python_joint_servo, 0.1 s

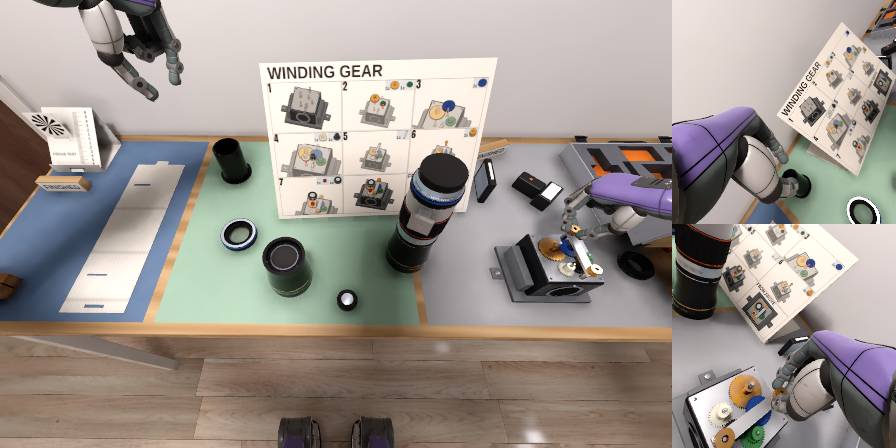R joints 68 97 -70 109 105 -32 -28, 394 -412 116, -1 0 -100, 88 48 -1, 6, tips 16 36 124, 24 57 125, 5 57 125, -10 42 57. L joints 124 69 -85 115 90 -68 19, 481 220 323, 0 0 -100, -87 50 0, 11, tips 15 -28 124, 15 -65 126, 6 -44 74, -10 -40 66. Torso joints 468. Base. Head 0 57. Camera 139 0 522, 54 0 -84, 0 -100 0
right.servo_j([1.179, 1.701, -1.226, 1.901, 1.834, -0.551, -0.493])
right.gripper.move(0.006)
right.move_thumb(0.016, 0.036, 0.124)
right.move_index(0.024, 0.057, 0.125)
right.move_middle(0.005, 0.057, 0.125)
right.move_ring(-0.010, 0.042, 0.057)
left.servo_j([2.164, 1.201, -1.485, 2.011, 1.564, -1.179, 0.331])
left.gripper.move(0.011)
left.move_thumb(0.015, -0.028, 0.124)
left.move_index(0.015, -0.065, 0.126)
left.move_middle(0.006, -0.044, 0.074)
left.move_ring(-0.010, -0.040, 0.066)
torso.move(0.468)
base.move(0.000, 0.000, 0.000)
head.move(0.000, 0.996)

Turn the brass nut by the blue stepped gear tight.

right.servo_j([1.174, 1.727, -1.252, 2.000, 1.411, -0.478, 0.110])
right.gripper.move(0.000)
right.move_thumb(0.017, 0.056, 0.116)
right.move_index(0.022, 0.047, 0.121)
right.move_middle(0.005, 0.046, 0.120)
right.move_ring(-0.010, 0.043, 0.056)
left.servo_j([2.159, 1.200, -1.488, 2.010, 1.561, -1.175, 0.332])
left.gripper.move(0.012)
left.move_index(0.015, -0.065, 0.125)
left.move_ring(-0.010, -0.040, 0.065)
torso.move(0.469)
head.move(0.002, 0.996)
